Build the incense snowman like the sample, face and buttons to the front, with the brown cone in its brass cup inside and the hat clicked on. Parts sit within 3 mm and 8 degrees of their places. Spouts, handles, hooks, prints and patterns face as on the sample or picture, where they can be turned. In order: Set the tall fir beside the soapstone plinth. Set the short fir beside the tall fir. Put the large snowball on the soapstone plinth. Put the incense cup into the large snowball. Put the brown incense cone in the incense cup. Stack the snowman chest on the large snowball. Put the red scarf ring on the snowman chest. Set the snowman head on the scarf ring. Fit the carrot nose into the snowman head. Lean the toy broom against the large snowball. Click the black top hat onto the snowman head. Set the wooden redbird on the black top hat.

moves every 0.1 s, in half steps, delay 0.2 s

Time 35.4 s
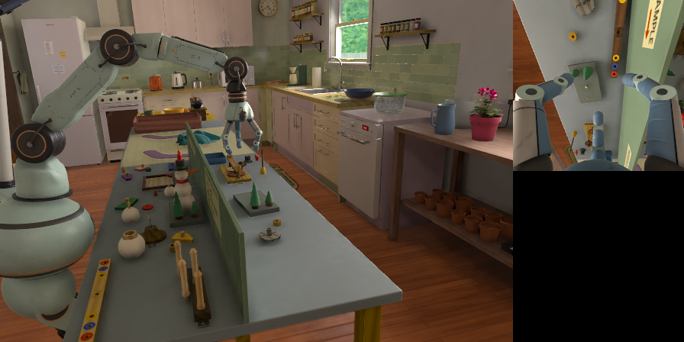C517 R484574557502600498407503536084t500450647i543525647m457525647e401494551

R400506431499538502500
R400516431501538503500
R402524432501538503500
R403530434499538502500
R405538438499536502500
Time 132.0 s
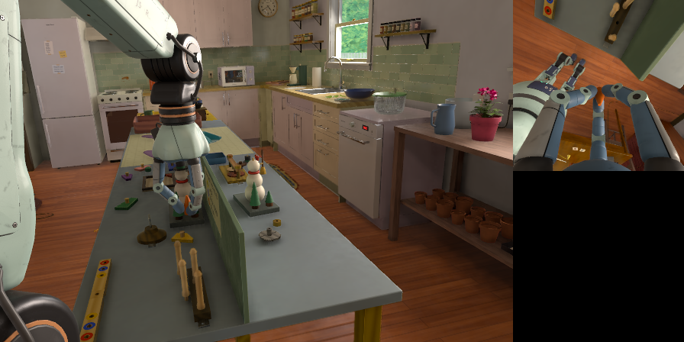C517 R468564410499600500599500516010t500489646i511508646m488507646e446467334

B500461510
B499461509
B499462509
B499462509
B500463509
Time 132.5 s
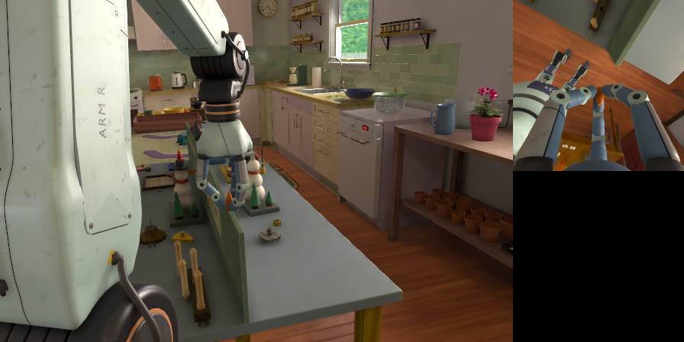C517 R488564412500600500598500520010t500489646i511508646m488507646e467467335

B500464509
B500464509
B499465508
B499466508
Rt499507497i491493495m512495494 B499467508
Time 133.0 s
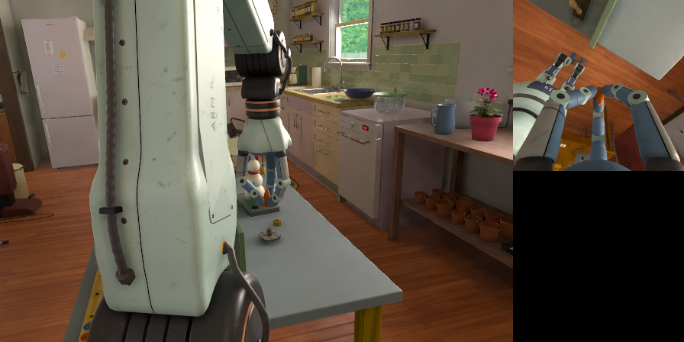C517 R505564415500600500597500523010t500489646i511508646m488507646e487467337

B500467508
B500469507
B500470507
B499471507
B499472507
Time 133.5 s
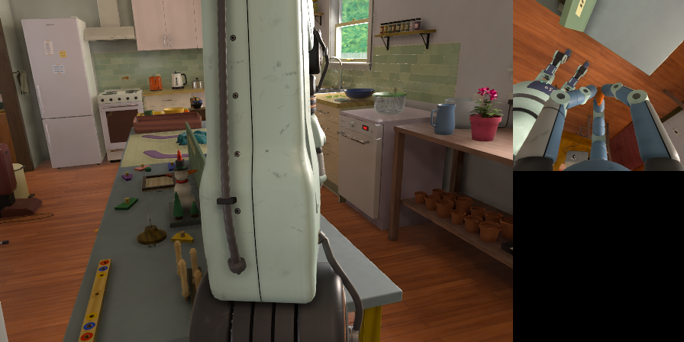C517 R521564418499600500597500526010t500489646i512507646m489507646e505467340

Rt499507496i490496495m511494494 B499474507
B500475506
B500476506
B500477506
B499478505
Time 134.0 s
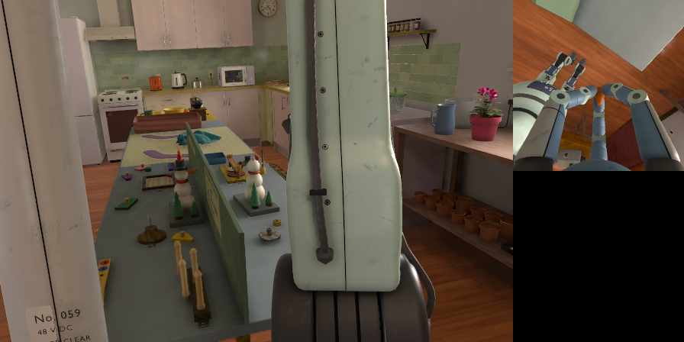C517 R533564421499600500596500528010t500489646i512507646m489507646e519467342

B499479504
B500481504
B500483505
B500484504
B500485504
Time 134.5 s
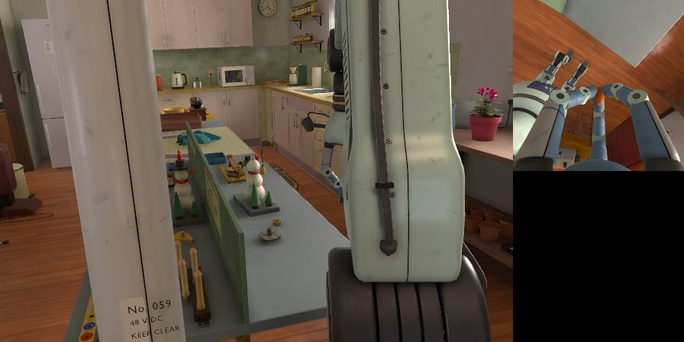C517 R543564423499600500595500530010t500489646i512507646m489507646e530467344

B500487503
B499488503
Rt499507497m511493494 B499490502
B500492502
B500493502
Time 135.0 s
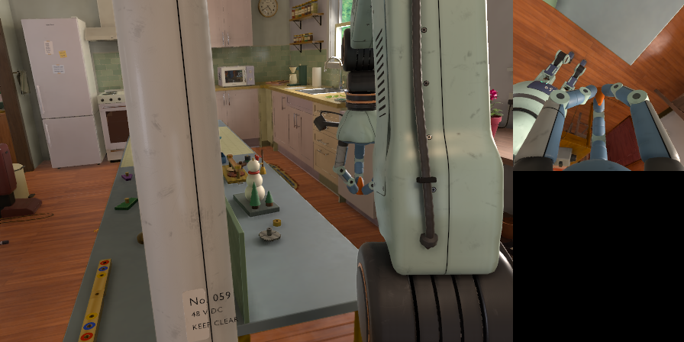C517 R549564425499600500595500532010t500489646i512507646m489507646e538467346

B500494501
B500496501
hold
B500499500
B500499501
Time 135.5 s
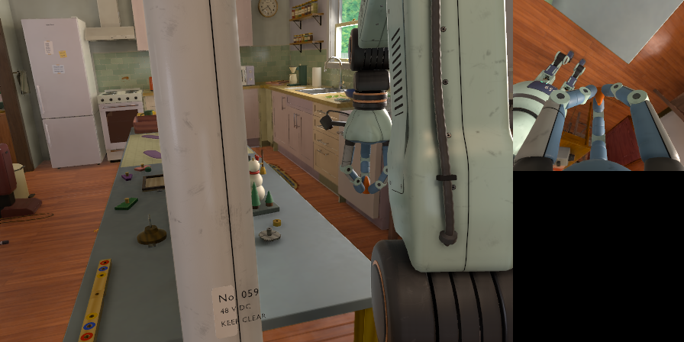C517 R552564426499600500595500532010t500488646i512507646m489506646e541467347

B500497502
B500495504
B500494505
B499492506
Rt499507496i490496494 B499490507
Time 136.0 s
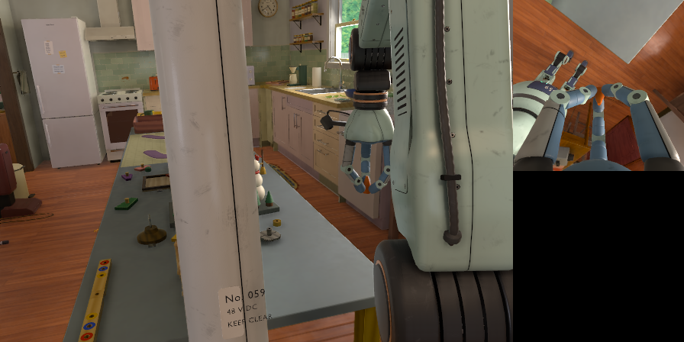C517 R553564426500600500594500533010t500488646i512507646m489506646e542467347

B499489509
B499488510
B499486511
B499484513
B499482514
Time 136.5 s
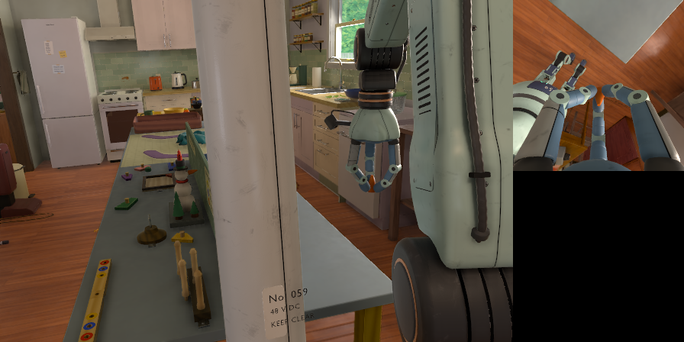C517 R555564427499600500593500536010t500488646i511507645m489506646e547467348

B499480515
B499479516
B499478518
B499477519
B499476520
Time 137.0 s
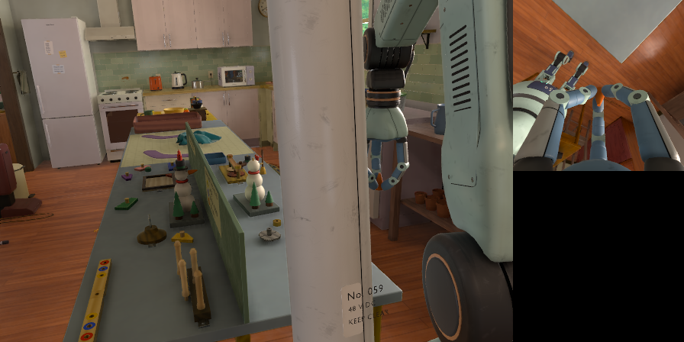C517 R560564430500600500591500541010t500488646i511507645m488506646e556467350

B499474521
B499472521
B498471522
B498470524
B499469525
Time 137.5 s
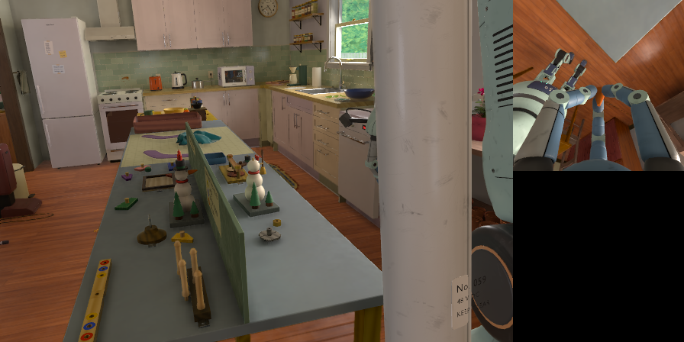C517 R566564434500600500588500548010t500488646i511507645m488506646e568467354

B499468526
B499466526
B498466527
B498465528
Rt499507497i491495496m512494493 B498464528
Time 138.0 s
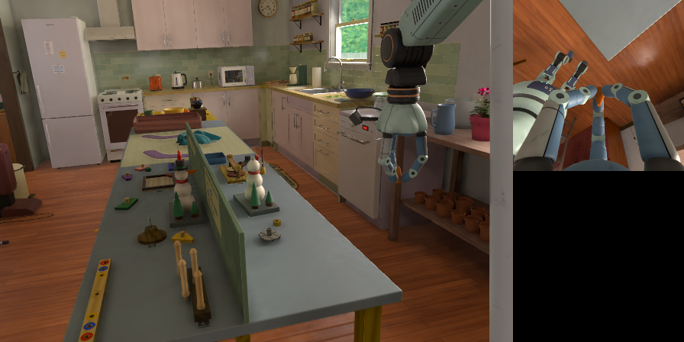C517 R573564440500600500583500556010t500488646i511507645m488506646e583467360

B499464529
B499463529
B498462530
B498462530
B499461531
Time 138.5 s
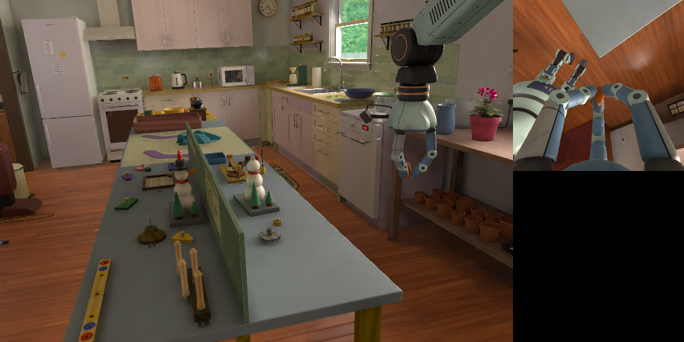C517 R580564447500600500576500565010t500488646i512507646m489506646e599467369

B499461531
B498460532
B498459532
B498459532
B499460532
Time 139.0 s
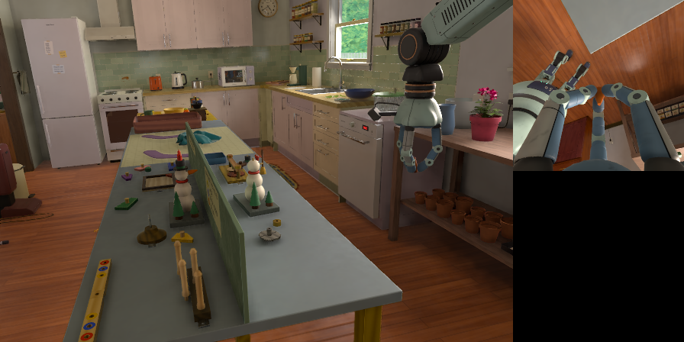C517 R587564455500600500569500572010t500488646i512507646m489506646e615467381

B499460532
B498459532
B498459533
B498459533
B499460532
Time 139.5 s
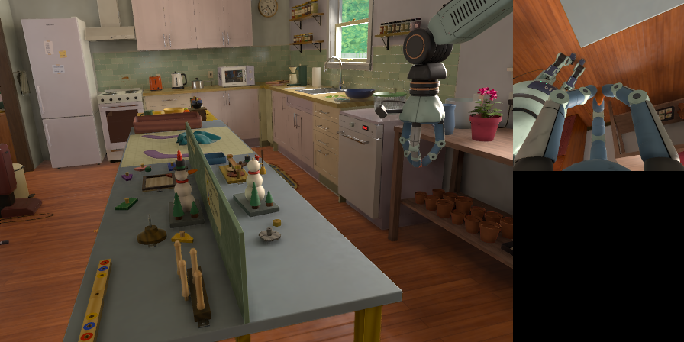C517 R593564465500600500559500581010t500488646i512507646m489506646e630467394

B499460531
B498460531
B498461531
B498461531
B499462531
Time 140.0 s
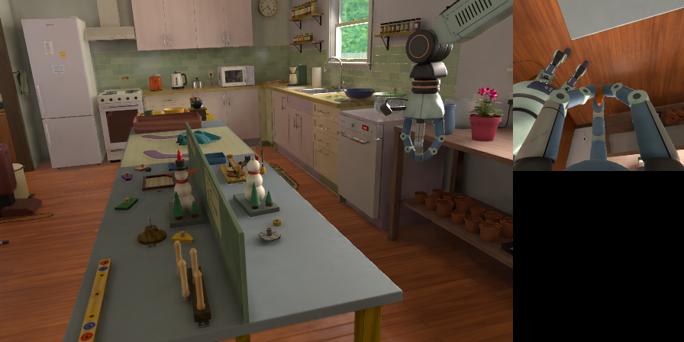C517 R599564476500600500548500588010t500488646i512507646m489506646e644467410

B499463530
B498463529
B498463529
B498464528
B499465527
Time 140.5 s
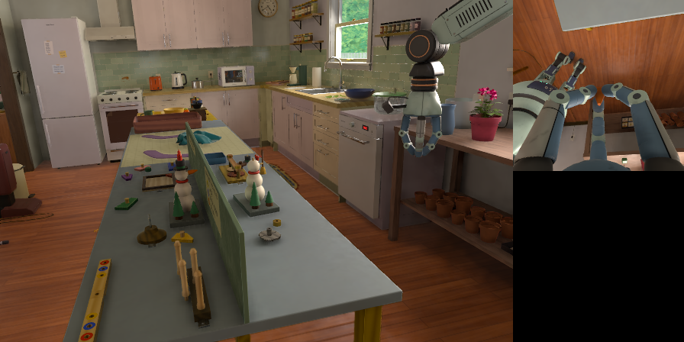C517 R602564486500600500538500593010t500488646i512507646m489506646e654467426

B499467526
B499468526
B498469525
B498469524
B499470523
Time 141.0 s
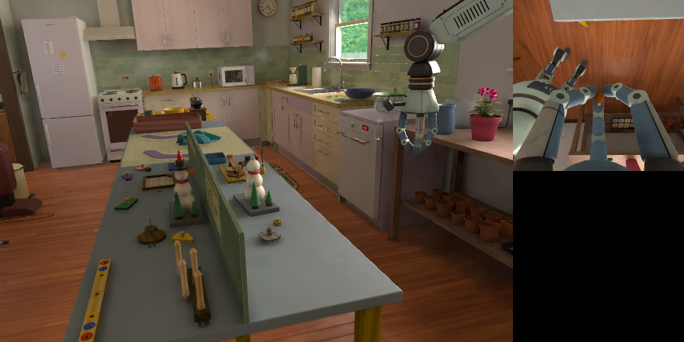C517 R604564496500600500528500596010t500488646i512507646m489506646e662467441

B499472522
B499474522
B499475520
B498476519
B498478518
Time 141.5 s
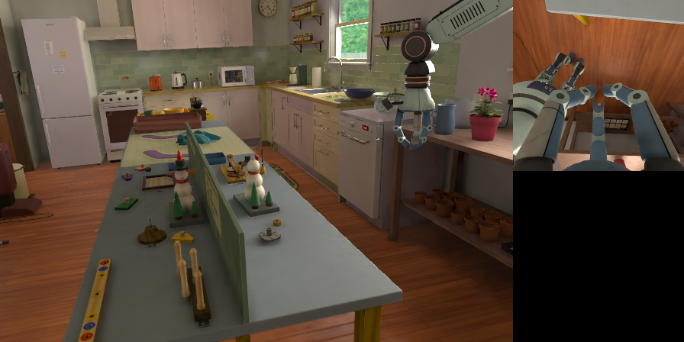C517 R605564504500600500519500598010t500488646i512507646m489506646e668467455

B499479517
B499480515
B499482514
R500500500 B499483514
B499485512
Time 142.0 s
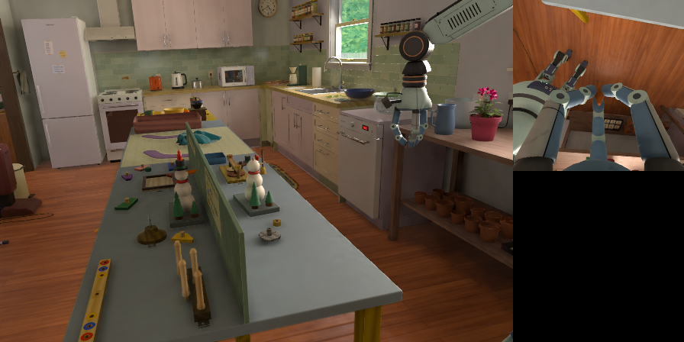C517 R605564510500600500513500599010t500488646i512507646m489506646e671467465

B499486510
B500488509
B500490508
B499492507
B499493506
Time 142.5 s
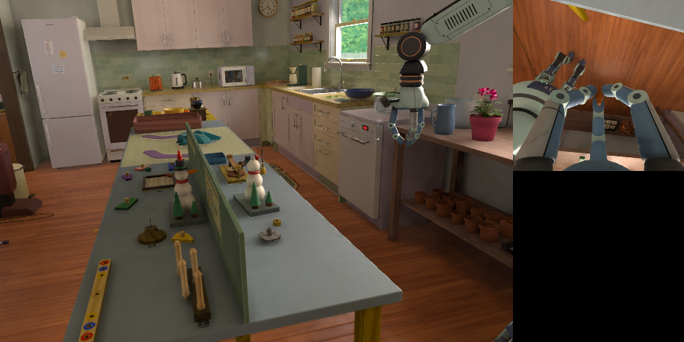C517 R605564515499600500508500600010t500488646i512507646m489506646e673467473

B500495504
Rt499507497i490494495 B500497503
hold
B500499500
B501498500
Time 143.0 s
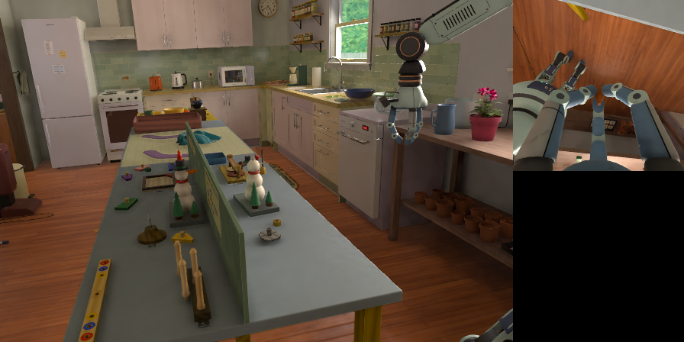C517 R605564516500600500506500600010t500488646i512507646m489506646e674467476

B501496500
B502494501
B503492501
B503491501
B504489501
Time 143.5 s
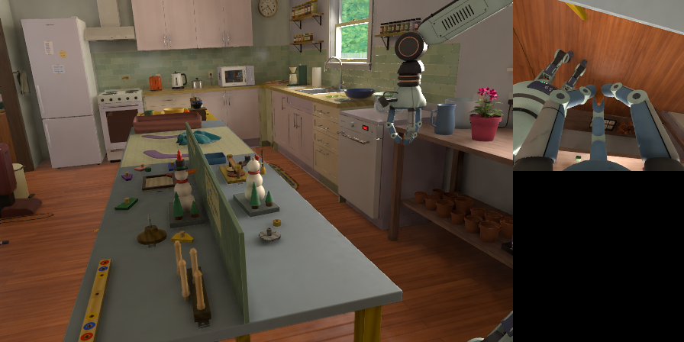C517 R604564518500600500506500600010t500488646i512507646m489506646e673467477

B504487501
B505486502
B506485502
B506483502
B507480502
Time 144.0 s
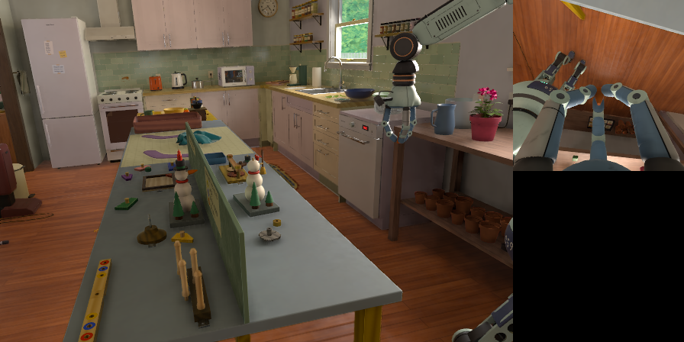C517 R603564524499600500506500600010t500488646i512507646m489506646e672467484

B508479503
B508478503
B508476503
B509474502
B510473503
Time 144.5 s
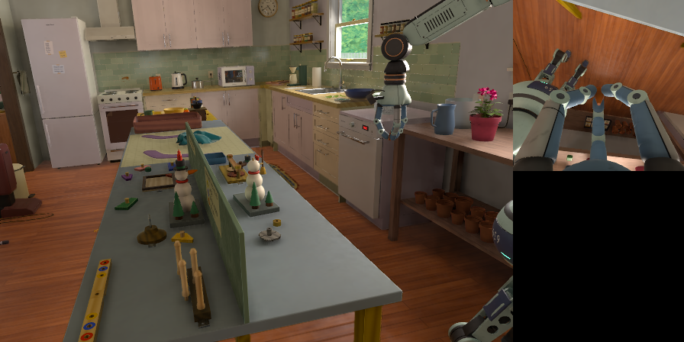C517 R600564534500600500505500600010t500488646i512507646m489506646e670467495

B510472503
B510471503
B511470504
B512469504
B512467504
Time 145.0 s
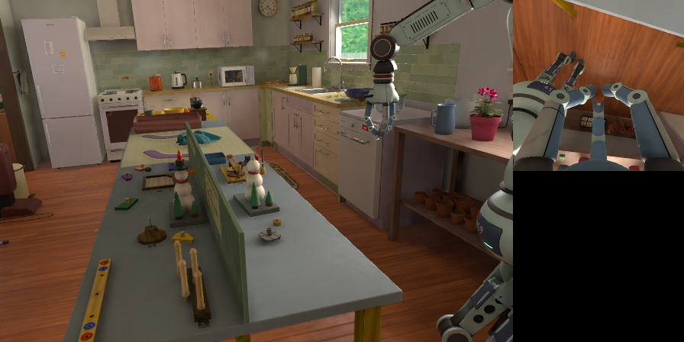C517 R596564549500600500504500600010t500488646i512507646m489506646e667467510

B512466504
B512465504
B513464504
Rt499507496i490496494m511494494 B513463504
B514462504
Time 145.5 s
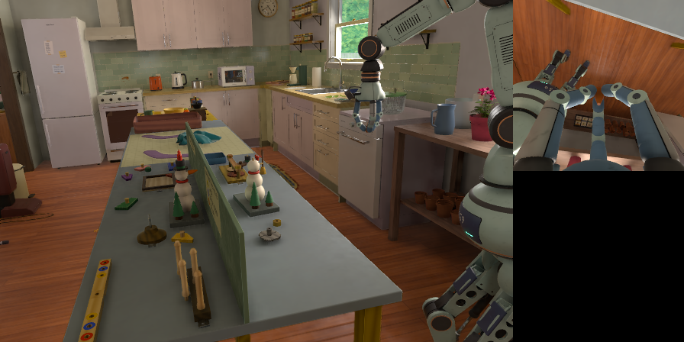C517 R592564566500600500502500600010t500488646i512507646m489506646e662467529

B514462504
B514462505
B514461505
B514460504
B514460504
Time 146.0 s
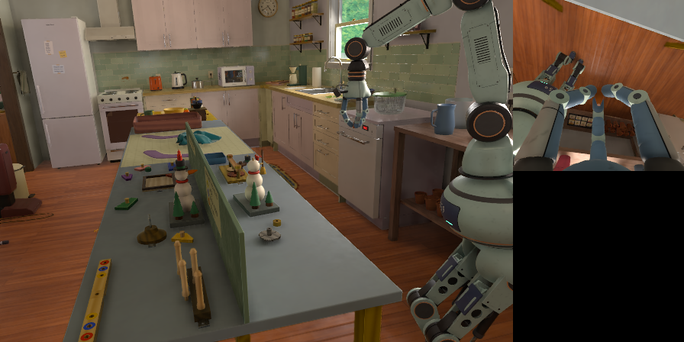C517 R586564587500600500501500600009t500488646i511507645m489506646e657467550

B515460505
B515460505
B514460505
B514459505
B515459505
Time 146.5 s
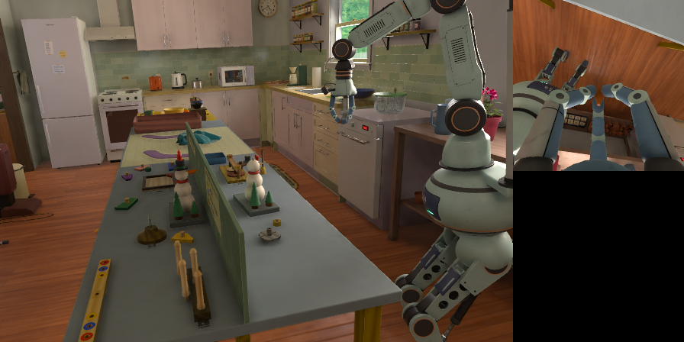C517 R579564608500600500499500600009t500488646i511507645m489506646e651467572

B515460504
B515460504
B514461504
B514461505
B514460505
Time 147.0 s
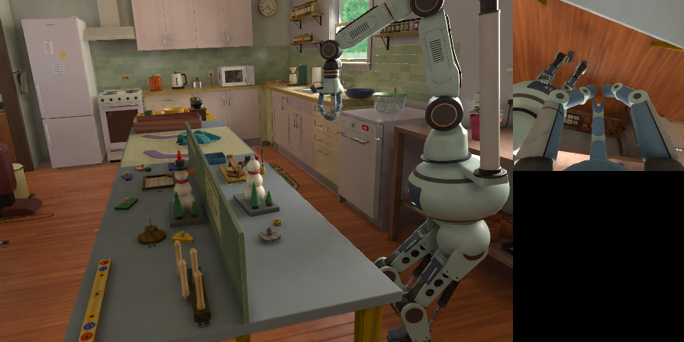C517 R572564629500600500497500600009t500488646i511507645m489506646e644467595

B514461505
Rt499507497i491495496 B514462504
B513463504
B513464504
B513464504
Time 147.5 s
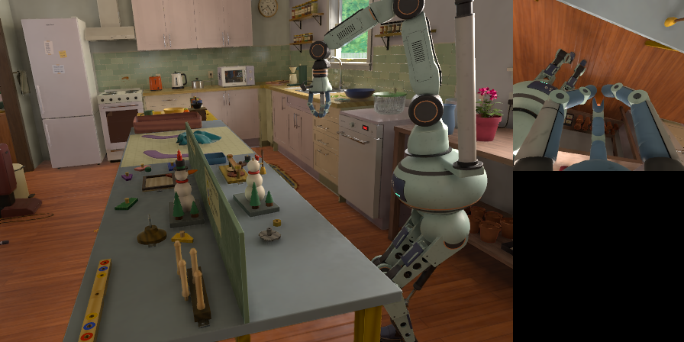C517 R565564649500600499495500600009t500488646i511507645m489506646e638467617

B512465504
B512467504
B512468504
B511469504
B511470503
